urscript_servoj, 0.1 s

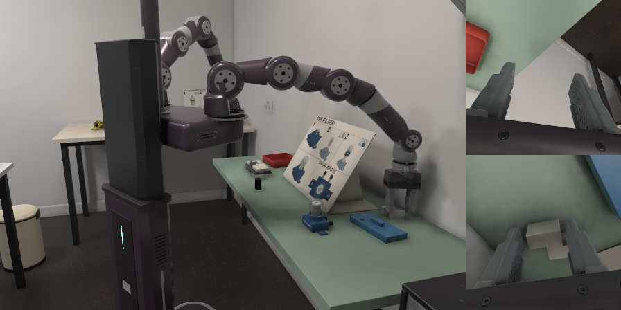R joints 46 83 7 43 0 47 -86, 437 -574 836, 0 0 -100, -64 77 0, 48. L joints 10 43 9 97 3 8 -13, 561 275 995, 37 6 -93, -1 100 6, 63. Torso joints 812. Base. Camera -666 -948 1284, 68 69 -25, 71 -71 -1
servoj([0.7991, 1.4517, 0.1141, 0.7576, 0.0066, 0.8187, -1.5024]) # right
rq_move(125) # right
servoj([0.1761, 0.7568, 0.1653, 1.6889, 0.0465, 0.1470, -0.2213]) # left
rq_move(83) # left
set_torso([0.812])
set_base([0.000, 0.000, 0.0000])

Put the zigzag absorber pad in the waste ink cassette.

servoj([0.7962, 1.4427, 0.1217, 0.7684, -0.0036, 0.8059, -1.4926]) # right
rq_move(138) # right
